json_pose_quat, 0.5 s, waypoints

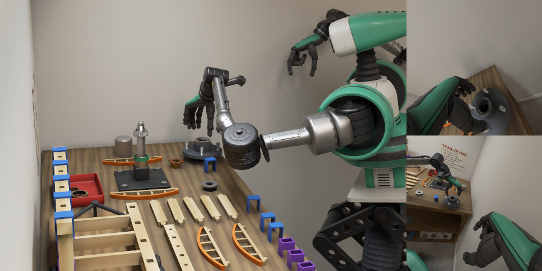R 328 -261 1126, -6 25 -97, 97 25 1, 36, tips 15 11 125, 15 82 126, 7 44 74, -10 40 66, -22 39 59. L 570 22 966, -1 0 -100, -78 62 0, 72, tips 15 -3 125, 21 -90 126, 4 -90 125, -13 -91 122, -28 -92 108. Base. Camera -154 1719 1541, 37 -88 -31, -92 -40 2
{"right": {"position": [0.328, -0.261, 1.126], "rotation": [0.099, -0.607, -0.785, -0.081], "gripper": 0.036, "thumb": [0.015, 0.011, 0.125], "index": [0.015, 0.082, 0.126], "middle": [0.007, 0.044, 0.074], "ring": [-0.010, 0.040, 0.066], "little": [-0.022, 0.039, 0.059]}, "left": {"position": [0.570, 0.022, 0.966], "rotation": [0.003, 0.434, -0.901, -0.001], "gripper": 0.072, "thumb": [0.015, -0.003, 0.125], "index": [0.021, -0.090, 0.126], "middle": [0.004, -0.090, 0.125], "ring": [-0.013, -0.091, 0.122], "little": [-0.028, -0.092, 0.108]}, "base": [0.000, 0.000, 0.000]}

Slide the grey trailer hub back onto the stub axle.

{"right": {"gripper": 0.037, "little": [-0.021, 0.039, 0.059]}, "left": {"position": [0.570, 0.021, 0.909], "rotation": [0.003, 0.438, -0.899, -0.001], "thumb": [0.015, -0.003, 0.124], "index": [0.021, -0.091, 0.126], "ring": [-0.013, -0.090, 0.122], "little": [-0.028, -0.093, 0.108]}}
